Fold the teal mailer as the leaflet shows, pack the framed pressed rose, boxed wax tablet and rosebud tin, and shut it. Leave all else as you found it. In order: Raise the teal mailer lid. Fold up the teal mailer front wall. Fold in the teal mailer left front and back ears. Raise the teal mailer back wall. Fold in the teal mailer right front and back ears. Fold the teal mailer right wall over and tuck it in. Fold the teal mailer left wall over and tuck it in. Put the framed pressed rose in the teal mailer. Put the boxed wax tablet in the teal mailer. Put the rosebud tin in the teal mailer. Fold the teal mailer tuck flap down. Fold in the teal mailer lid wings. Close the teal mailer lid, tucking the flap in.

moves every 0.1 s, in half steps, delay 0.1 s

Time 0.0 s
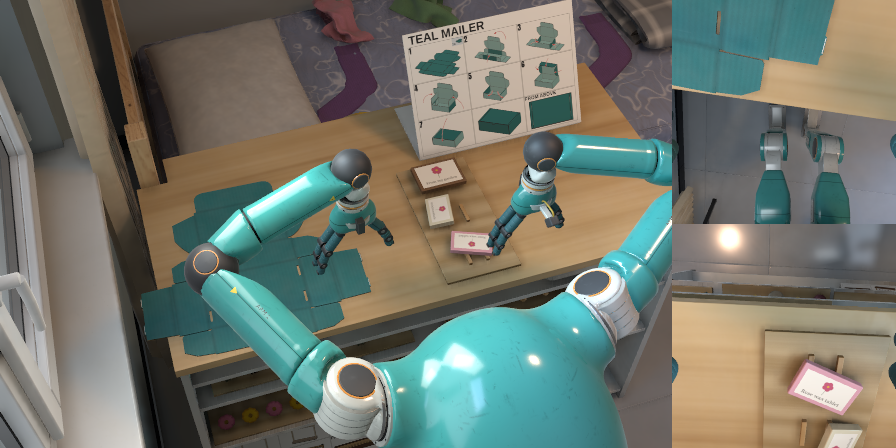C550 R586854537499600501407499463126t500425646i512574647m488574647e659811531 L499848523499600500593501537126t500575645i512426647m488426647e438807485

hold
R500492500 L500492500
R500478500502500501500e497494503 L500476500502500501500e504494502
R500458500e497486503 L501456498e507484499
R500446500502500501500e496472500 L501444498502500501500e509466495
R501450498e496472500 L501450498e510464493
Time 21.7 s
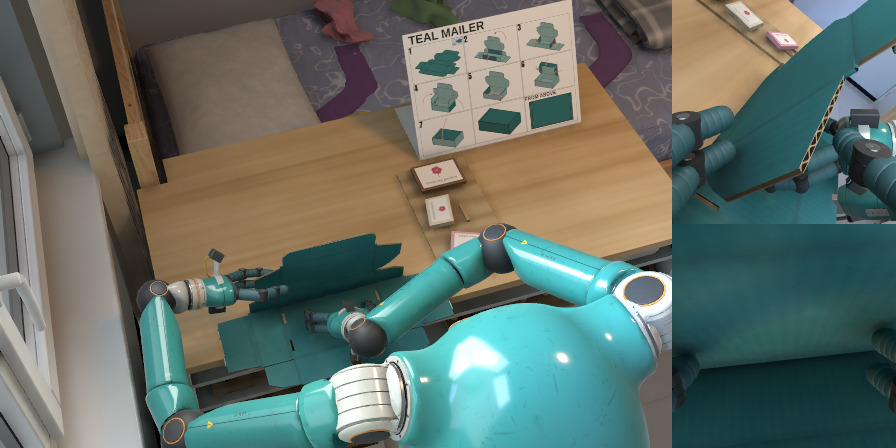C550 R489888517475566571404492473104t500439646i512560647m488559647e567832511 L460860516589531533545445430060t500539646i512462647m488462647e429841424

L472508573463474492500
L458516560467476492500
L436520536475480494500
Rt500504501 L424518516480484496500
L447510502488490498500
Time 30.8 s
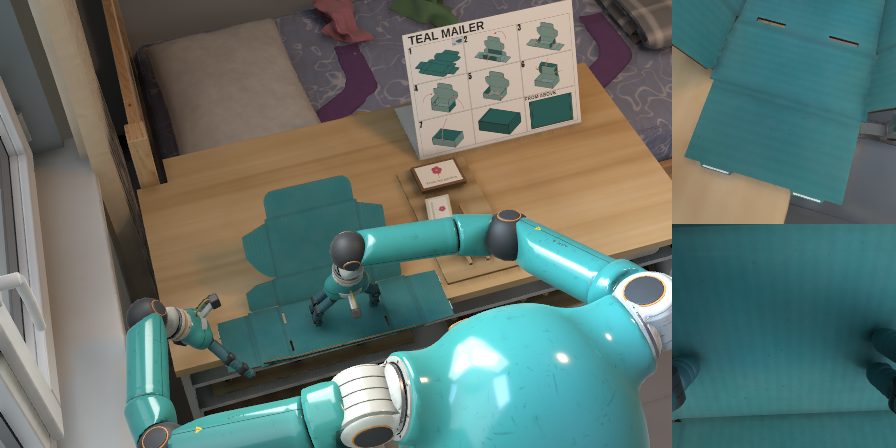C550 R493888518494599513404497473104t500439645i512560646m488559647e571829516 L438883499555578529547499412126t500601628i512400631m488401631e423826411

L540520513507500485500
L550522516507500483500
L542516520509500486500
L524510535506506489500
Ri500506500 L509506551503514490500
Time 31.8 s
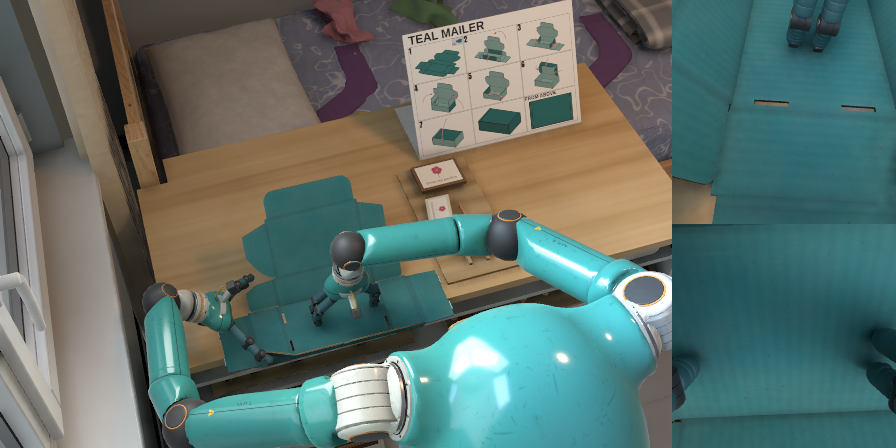C550 R493888518493599512404497473104t500439645i512561647m488559647e571829516 L453887511576562519525499403126t500603625i512399629m488399629e429841430

hold
hold
L498502499t500500501i500510506m500510506
Ri500505499 L497502497501500498500t500501500i500513508m500513508
L497500495i500513508m500513508
L498500493501498498500i500511508m500511508
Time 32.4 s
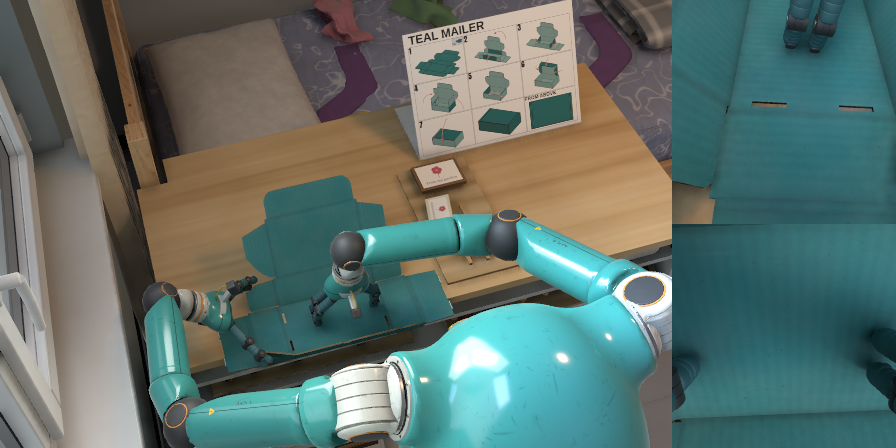C550 R493888518493599512404497473104t500439645i512560647m488559647e571829516 L453887511576562518524499403126t500602626i512406634m488407634e429841430

L496500492501498498500i500512508m500512508
L496502494i500502501m500512507
L497502495499500497500i500498498m500513506
L499502496m500512503
L501502496501500498500m500510501
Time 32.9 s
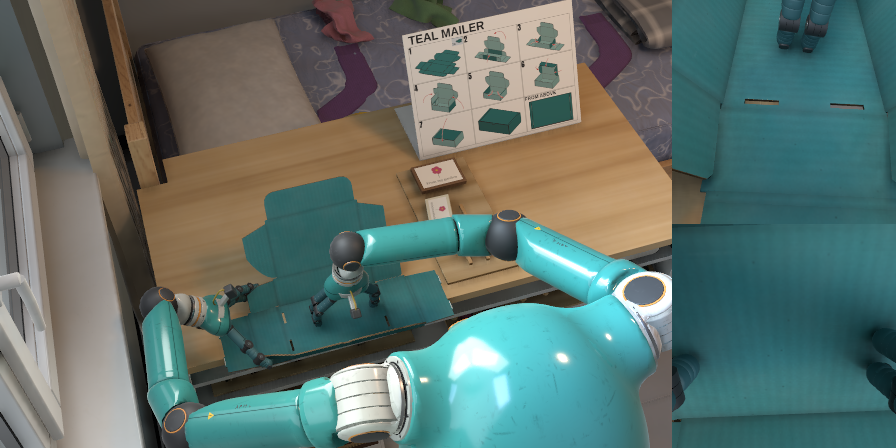C550 R493888518494599513404497473104t500439645i512561646m488559647e571829516 L452886509577560519525499403126t500602626i512415640m488424645e429841427

Lt500496503i500504502m500504502
L501502498t500489508i500512506m500509504
Rt500500501 L503500499t500482511i500519508m500517505
L503502499501500498500t500483510i500518507m500521504
Ri500504501 L504502501t500485508i500516506m500518501
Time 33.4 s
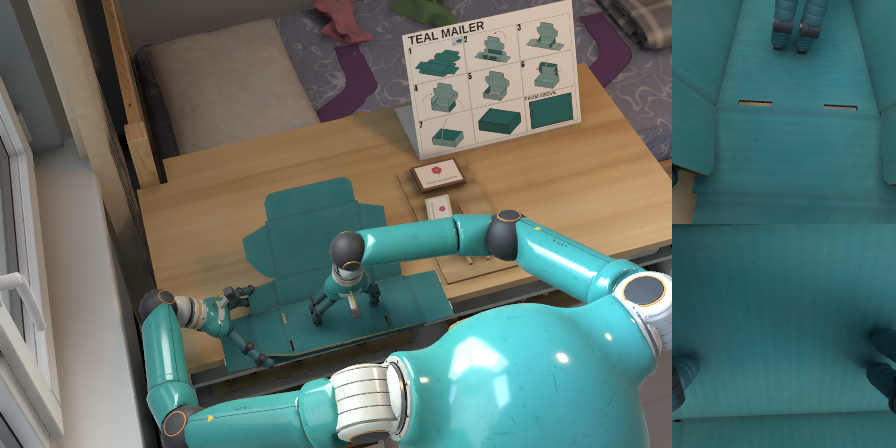C550 R493888518494599513404497473104t500439645i512560646m488559647e571829516 L453886508578560520525499403126t500593632i512422643m488438649e429841426

L504502501499500497500t500484509i500516506m500516499
L504502499t500487507i500513505m500513498
Ri500504500 L504502499501500498500t500487506i500514504m500510498
L504502499501500496500t500476508i500523499m500517495
L506502500t500474508i500526497m500518495
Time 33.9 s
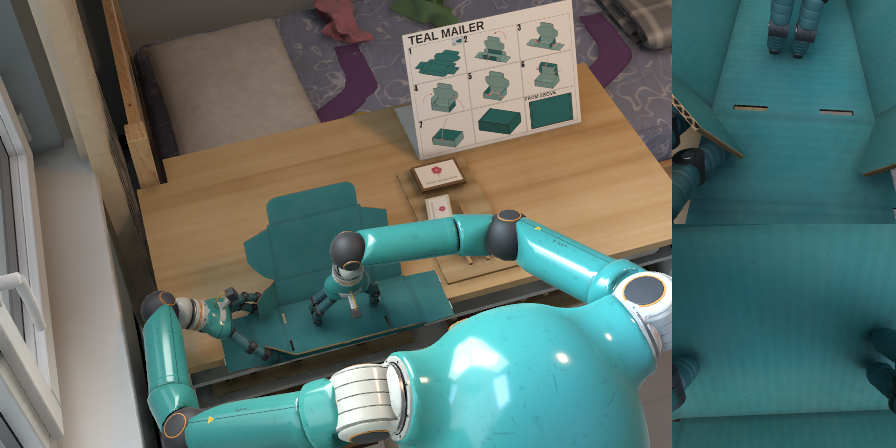C550 R493888518493599513404497473104t500439646i512560647m488559647e571829516 L454886507579558520525499403106t500573644i512440650m488460649e429842425

L508502501501500496500t500475503i500524495m500516495
L508502501501500496500t500480498i500515496m500510497
Rt500501500 L508502501501500496500t500484496i500507498m500492502
L506500502501500496500t500489496i500501500m500486503
L506502502501500496500t500496498i500495501m500484503
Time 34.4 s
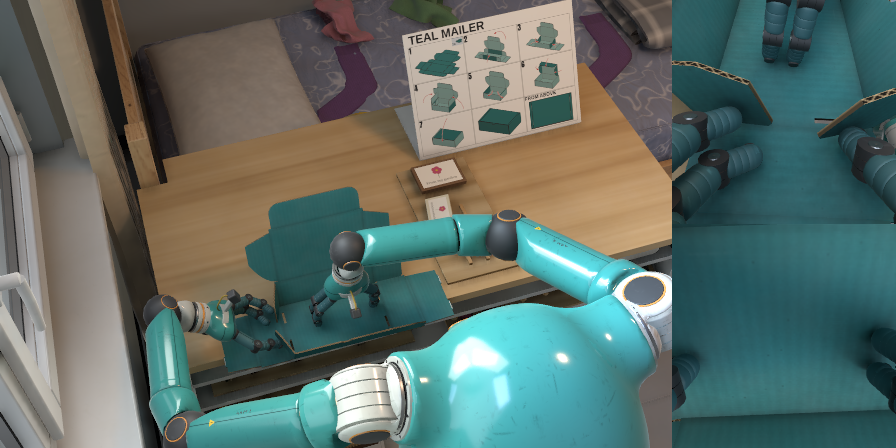C550 R493888518494599513404497473104t500439646i512560647m488559647e571829516 L456886507581555520525499403051t500541648i512467646m488478644e429843424

L513502500501500492500t500501499i500493501m500488501
L523502501502500486500t500505499i500492500m500491500
L534502505504500480500t500506500i500493500m500493500
L543504511505500477500t500506500i500494500m500494500
L544502514506500475500t500506500
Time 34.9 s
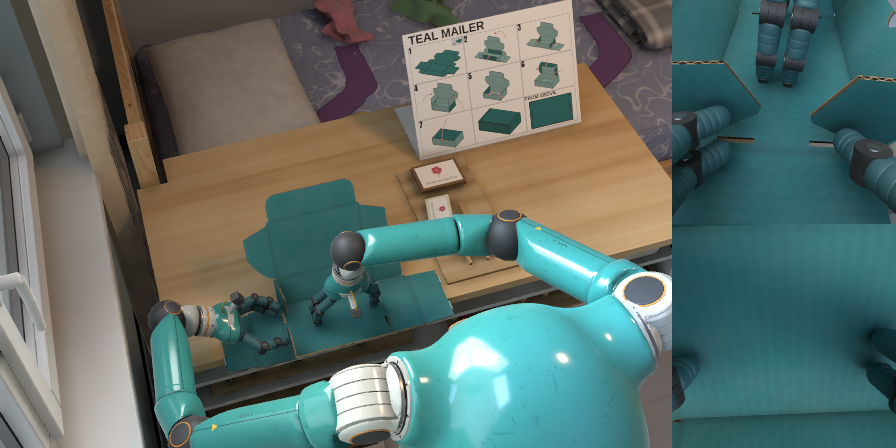C550 R493888518493599512404497473104t500439645i512560647m488559647e572829516 L461885507586547522525499403064t500540645i512459647m488459647e431847424

Ri500503500 L544502514507500477500i500497500m500497500e520528509
L538502512504500487500t500504500m500498500e513518504
L534504511i500498500e508512502
L523504507m500497500
Ri500503500
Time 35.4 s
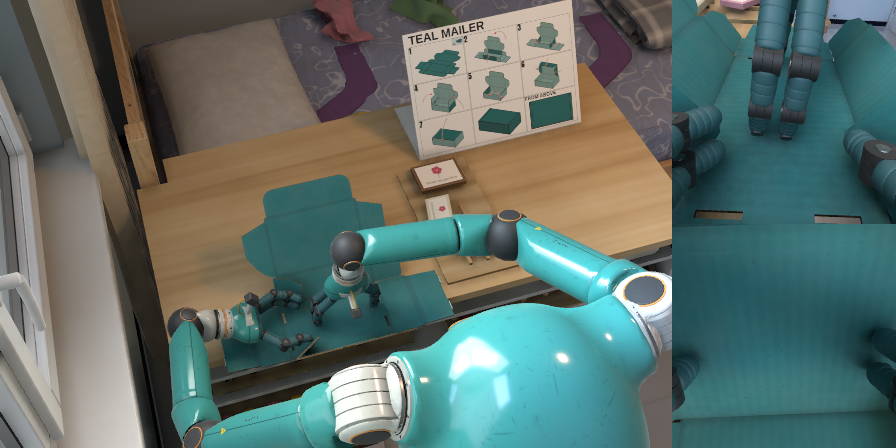C550 R493888518493599513404497473104t500439645i512560646m488559647e571829516 L472885510592532523525499403074t500546645i512455647m488456647e436853425

L484502497i500499500
L463502492499500502500
Ri500502500 L445500489495500515500t500502500
Rt500501501 L435498486490500530500
L430498488490500539500
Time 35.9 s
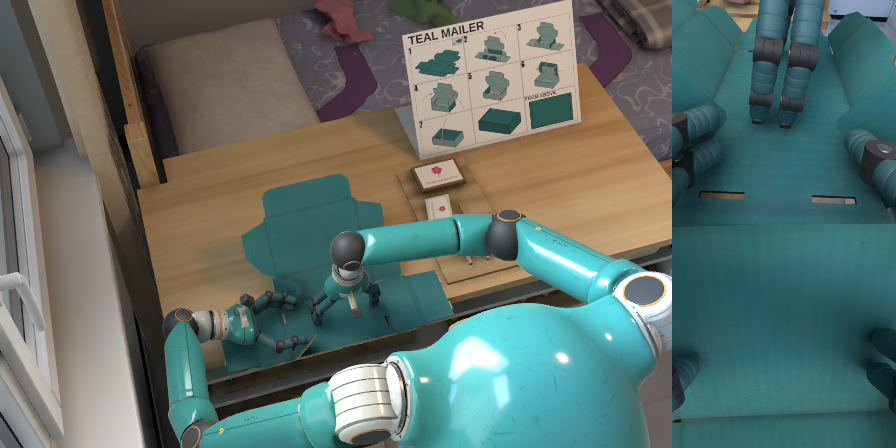C550 R493888518493599513404497473104t500439645i512561646m488559647e571829516 L467885508590536523525499403076t500547646i512454647m488454647e434851425

L433500493490500537500
L444502497493500529500i500499500m500499500
Rt500501501 L462504500494500519500
L480504502
hold
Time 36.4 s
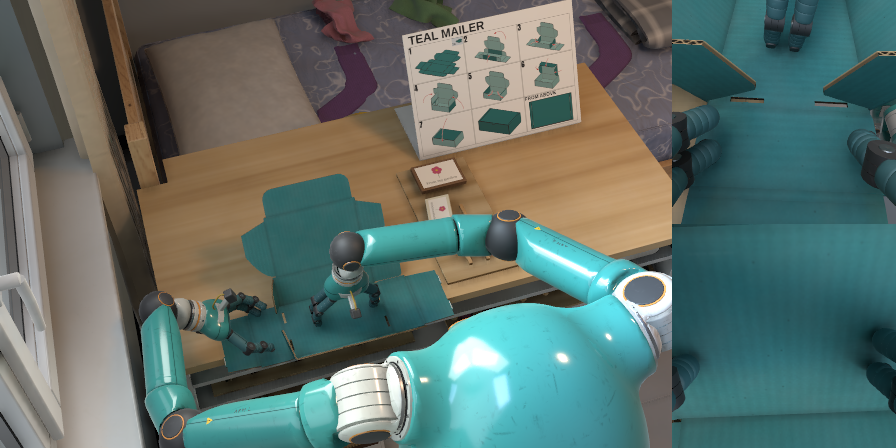C550 R493888518494599513404497473104t500439645i512560646m488559647e571829516 L452886506576562519525499403078t500548646i512453647m488453647e428840424

hold
R499502502500500500500i500502501
hold
R497502501 L497500501
Ri500498500
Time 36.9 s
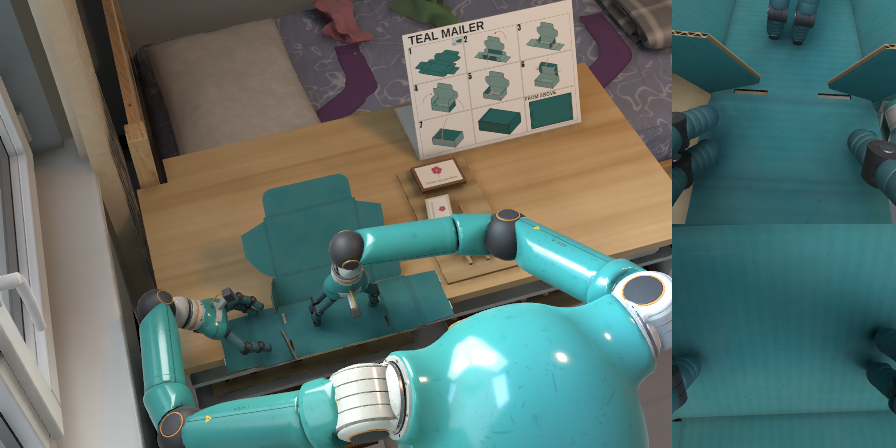C550 R493888519494599512404498473105t500439646i512562647m488559647e571829516 L451886506576563519525499403078t500548646i512453647m488453647e428840425

hold
Ri500501500 Lt500502500i500498500m500498500
Rt500504500i500499500m500497500 Lt500511500i500489500m500490500
Rt500507501i500496501m500494501 Lt500518500i500482500m500482500
Rt500510501i500493501m500493501 Lt500525499i500480500m500480500
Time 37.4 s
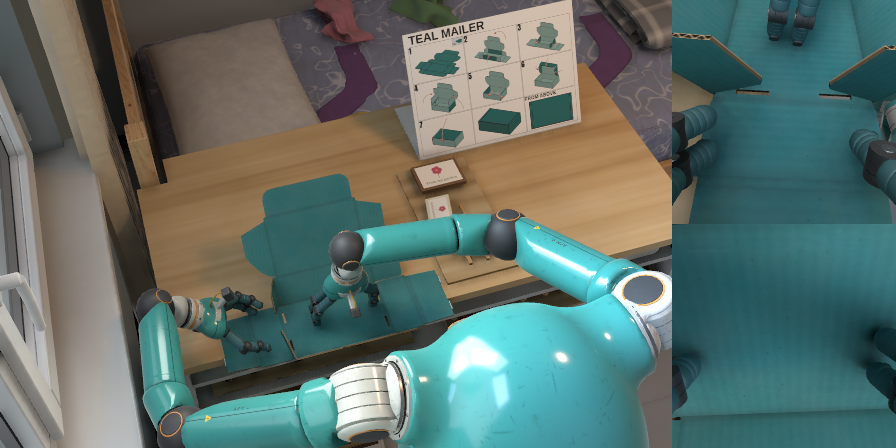C550 R493888519494599513404498473103t500440646i512562647m488559647e571829516 L450886506576563519525499403085t500551646i512450647m488450647e428839425

Ri500493501 Lt500525495i500477495m500477495
Rt500506500 Lt500524490i500473488m500473488
Ri500495500 Lt500525483i500469484m500469484
Ri500495500 Lt500520484i500476486m500476486
Lt500513489
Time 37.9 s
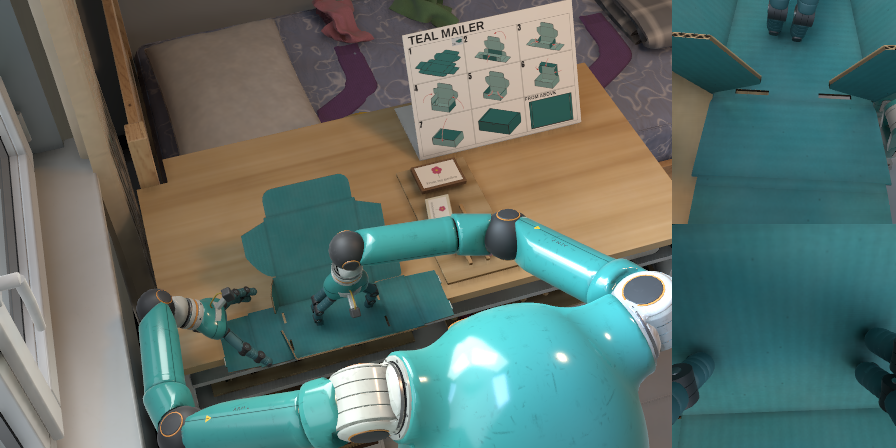C550 R493887519494599513404498473089t500448647i512556647m488553648e571828516 L451886506576563519525499403126t500589637i512411638m488411638e428839425

Lm500495496
R500510500t500498500i500499500m500501500 L511506499501494498500t500502498i500498498
R500520500t500496500i500501500m500503500 L528516496502482492500
R502524501t500495499i500503500m500504499 L542518499504480487500
Rt500495500i500504500m500504499 L547514504505484483500
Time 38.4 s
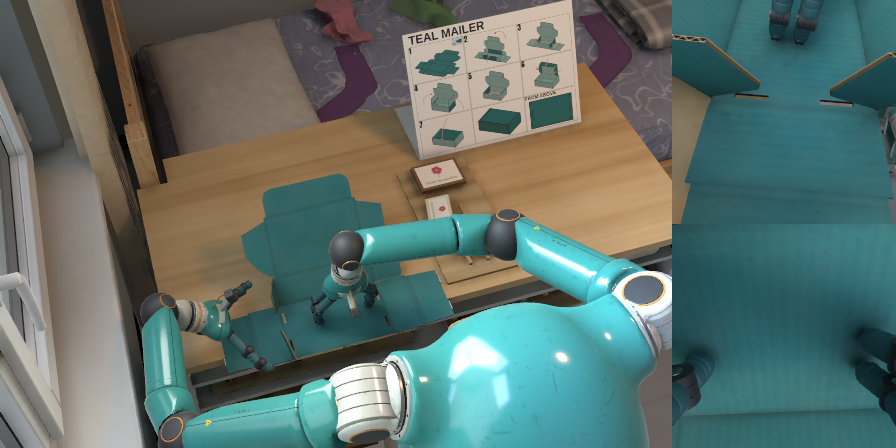C550 R492888519493599513404497473089t500448646i512553647m488553648e571828516 L453887506576561524530499405126t500602626i512398629m488398629e428841421

Rt500494499i500505500m500503499 L546508513507492479500
Rt500494500m500503500 L543508516510496476500
Rt500493500m500502500 L538504527510508474500
Ri500506500 L530502537508524475500
L522500536505526483500
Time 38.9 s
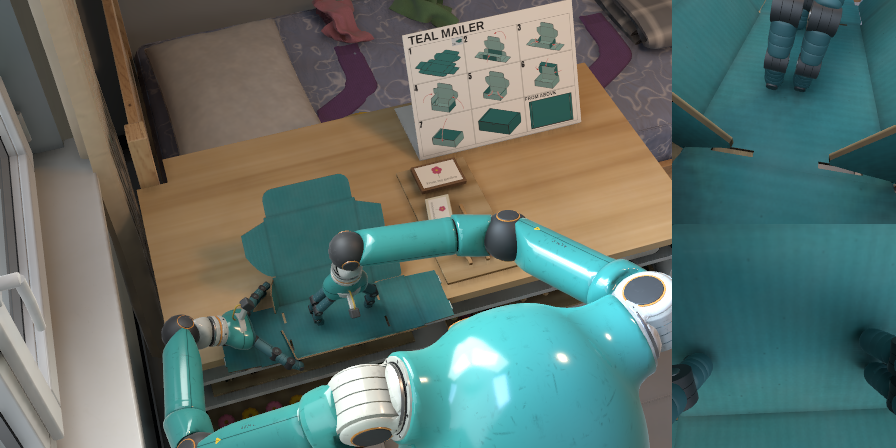C550 R492888518493599513404497473092t500447646i512553647m488558647e571829516 L466889509585543532535499407126t500602626i512398628m488397629e434851420

L510500522
Rm500501500
hold
Li500501501
R504526501 L501498503m500510506
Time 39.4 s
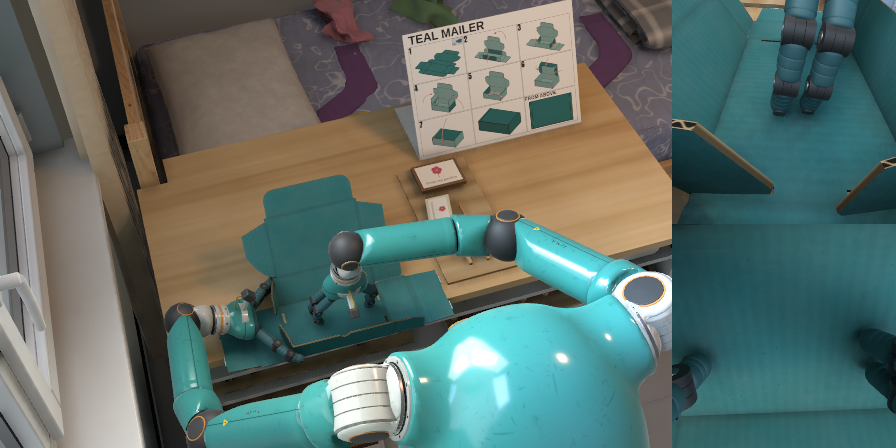C550 R492888518494599513404497473093t500446646i512553647m488559647e571829516 L468889514591535523525499403126t500602625i512397628m488397629e437853431

R504528501 L500498500m500514508
R504530501 L500498500501500498500m500512507
L498496499m500511507
L498496499m500512508
L497496497500500500500m500511507
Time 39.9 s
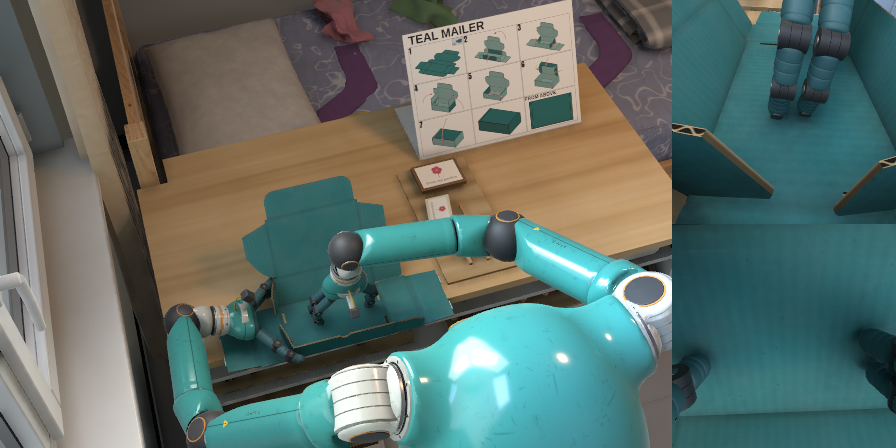C550 R492888518494599513404497473093t500446646i512553647m488559647e571829516 L468888513591534523524499403126t500602625i512397628m488414639e437854430

L497496497501500498500m500511506
L497496497m500504502
L499498497501502498500t500493505i500505504m500503501
L499498496t500485510i500511508m500509503
L499498497501500498500t500480513i500516511m500517506
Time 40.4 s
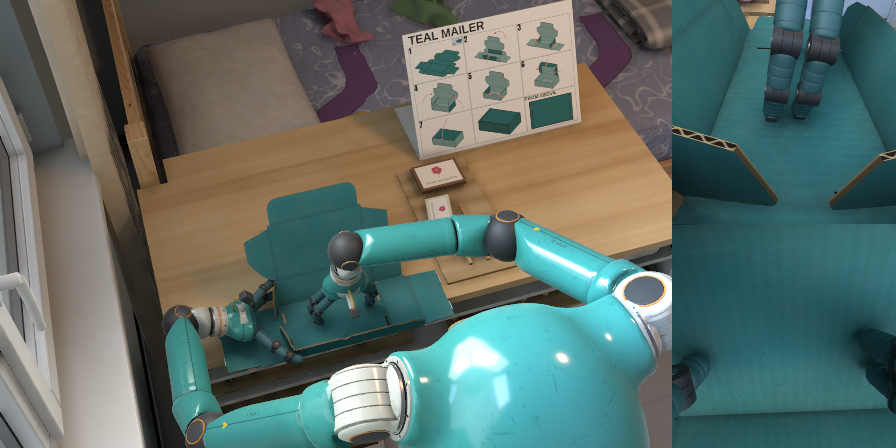C550 R492888518494599513404497473093t500446646i512553647m488559647e571829516 L468887512592533522524499403126t500599627i512400631m488422644e436853429

L499498497t500484510m500517506
L501500498t500484509i500515507m500521506
L503500497t500483509i500518506m500523505
L505500497t500485508i500515505m500521504
L507502498499500497500t500487506i500510503m500522503
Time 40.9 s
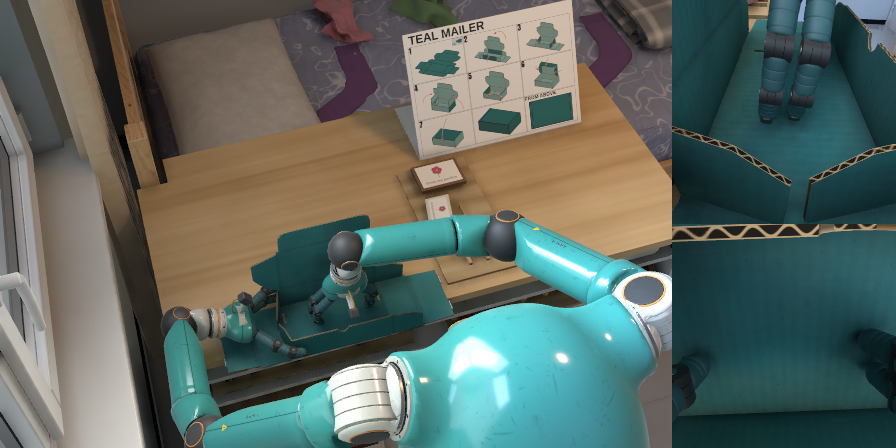C550 R492888518494599513404497472093t500445646i512552646m488559647e571829516 L468886511592532523524500403126t500581640i512425644m488433648e436853428

L509502499t500482508i500511505m500528502
R506530502 Lt500482508i500510504m500530502
Lt500481508i500510504m500533502
Lt500482507i500511504
L508502502500498500500t500482507
hold
Lt500483507i500512504
hold
Li500513504
R508510502502502501500
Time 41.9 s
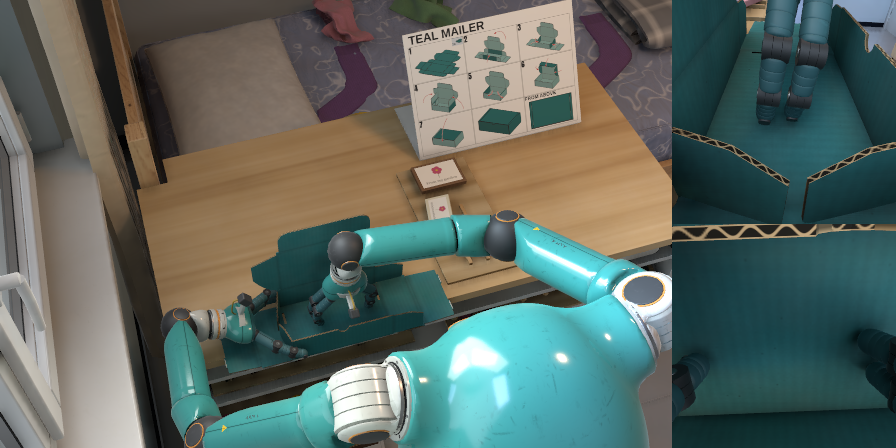C550 R492888518493599513404497472093t500445646i512552646m488559647e571829516 L468886510592531522524499403126t500583640i512431647m488433647e436854428

R513474500506504502500 Li500514504
R511434499511504504500
R505404497520504504500t500498500i500503500
R495402496532502506500
R492438499525500506500 L500508500500498500500
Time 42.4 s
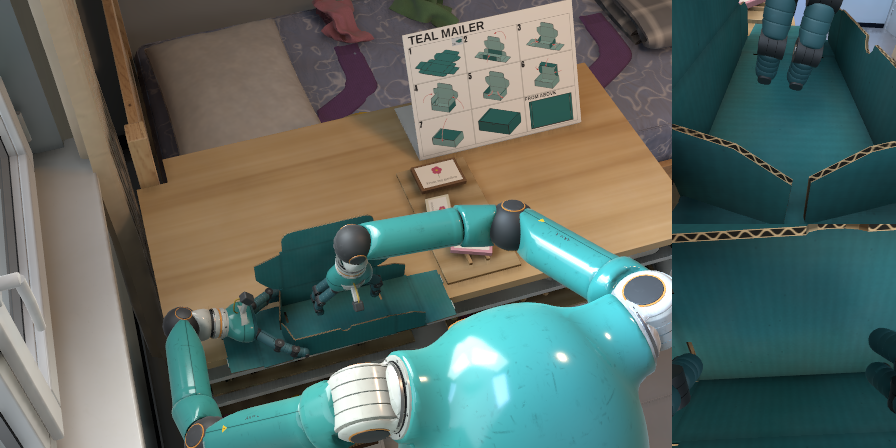C550 R494876518492597521403497474102t500440646i512559647m488559647e573824519 L469885511592531523524500403126t500583640i512433648m488435647e436854427

hold
hold
R500502500 Li500513503m500531502
hold
R500500500 L500500500500500500500
